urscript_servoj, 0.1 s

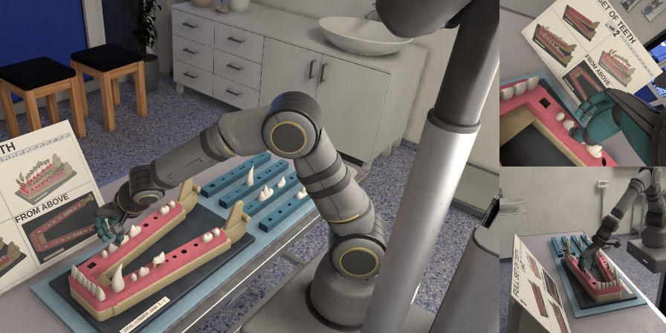R joints -30 26 -3 104 -38 18 53, 524 213 915, 0 -1 -100, 99 13 0, 19, tips 12 22 104, 20 54 105, 5 54 105. Torso joints 536. Base. Camera -155 629 1608, 51 -67 -54, -77 -63 7
servoj([-0.5288, 0.4574, -0.0579, 1.8141, -0.6554, 0.3190, 0.9258])
rq_move(194)
set_thumb([0.012, 0.022, 0.104])
set_index([0.020, 0.054, 0.105])
set_middle([0.005, 0.054, 0.105])
set_torso([0.536])
set_base([0.000, 0.000, 0.0000])

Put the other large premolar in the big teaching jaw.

servoj([-0.3535, 0.3311, 0.0510, 1.8604, -0.5235, 0.3691, 0.7147])
rq_move(184)
set_thumb([0.012, 0.021, 0.104])
set_index([0.020, 0.056, 0.105])
set_middle([0.005, 0.057, 0.105])
